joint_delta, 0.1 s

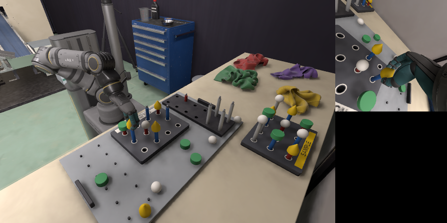R joints -60 -49 -49 123 -52 60 29, 393 -79 121, 0 0 -100, 100 -9 0, 27, tips 14 18 104, 20 57 106, 5 57 105. Torso joints 431. Base. Camera 799 -297 514, -57 55 -61, 70 71 -1

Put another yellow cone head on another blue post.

R504500491517493483505485t500506499i499494498m500499499
